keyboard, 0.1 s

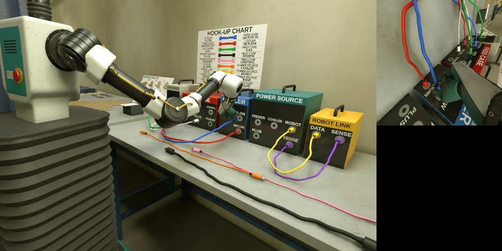R 233 259 1031, 63 70 34, -70 34 63, 2, tips 16 35 124, 15 60 126, 7 45 62, -10 43 55, -22 42 50. Base. Camera 377, 1 28 96, 100 -3 0

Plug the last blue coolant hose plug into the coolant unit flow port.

> d3 f1 w3 k1 x2 thumb -1 2 -2 index 1 -2 -2 middle 0 0 1
